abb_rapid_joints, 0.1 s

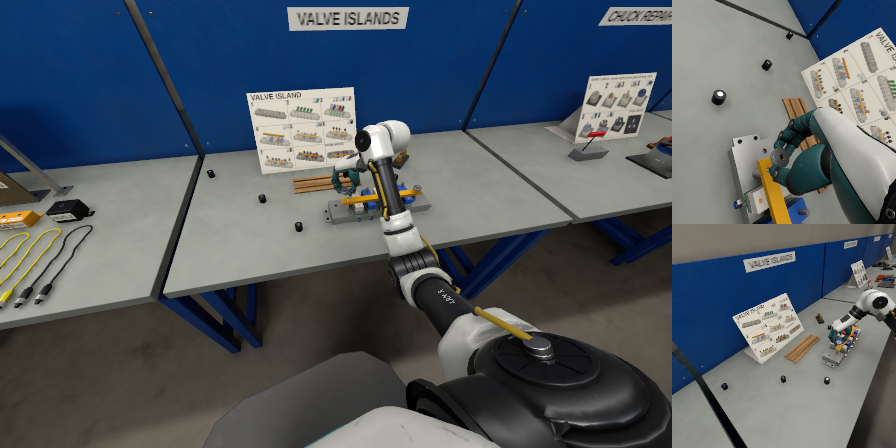R joints 42 19 95 39 -101 -23, 578 -284 120, 0 0 -100, 83 56 0, 17, tips 15 31 124, 24 64 125, 6 63 125, -10 43 56, -22 41 51. Torso joints 332. Base. Head -23 46. Camera 88 -37 571, 61 -27 -74, -39 -92 2
MoveAbsJ [42.3,19.4,94.7,39.5,-100.8,-23.0], vmax, fine, tool0;
g_MoveTo 17.0;
Set_thumb [14.9,31.3,124.1];
Set_index [24.1,63.5,125.0];
Set_middle [6.4,62.9,125.0];
Set_ring [-10.0,42.8,55.8];
Set_little [-21.8,41.3,50.6];
Set_torso [332.3];
Set_base [0.0,0.0,0.0];
Set_head [-23.0,45.5];

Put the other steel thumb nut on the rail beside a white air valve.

MoveAbsJ [41.1,21.0,94.2,41.4,-99.6,-23.6], vmax, fine, tool0;
g_MoveTo 2.4;
Set_thumb [16.8,45.0,119.8];
Set_index [22.7,55.7,122.5];
Set_middle [6.1,55.8,122.2];
Set_ring [-10.2,43.2,55.7];
Set_little [-21.2,41.0,50.8];
